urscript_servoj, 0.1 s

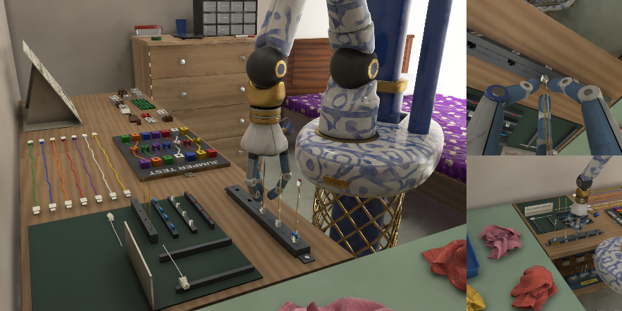R joints 13 20 2 132 2 27 -68, 392 -59 58, 2 3 -100, 57 82 3, 16, tips 0 -16 147, 14 8 146, -14 8 146. Torso joints 480. Camera 1073 298 430, -79 -50 -36, -54 84 1
servoj([0.2327, 0.3543, 0.0398, 2.3053, 0.0340, 0.4673, -1.1921])
rq_move(227)
set_thumb([0.000, -0.016, 0.147])
set_index([0.014, 0.008, 0.146])
set_middle([-0.014, 0.008, 0.146])
set_torso([0.480])

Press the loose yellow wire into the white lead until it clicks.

servoj([0.2032, 0.3938, 0.0311, 2.2920, -0.0003, 0.4552, -1.1800])
rq_move(226)
set_middle([-0.014, 0.009, 0.146])
